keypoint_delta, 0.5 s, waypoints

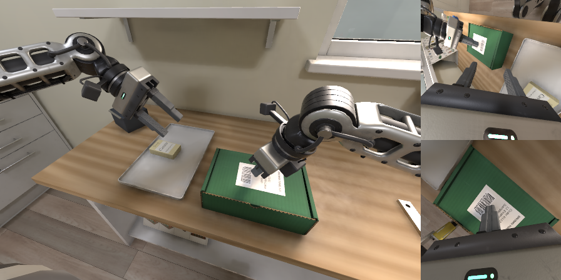R 116 306 261, -22 93 30, 81 0 59, 0. L -98 207 320, 72 67 -20, -64 75 18, 60. Base. Head 20 39. Camera 401, 0 62 78, 100 0 0

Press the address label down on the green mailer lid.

R466501509496500498503500503 L501499500498502500498502499
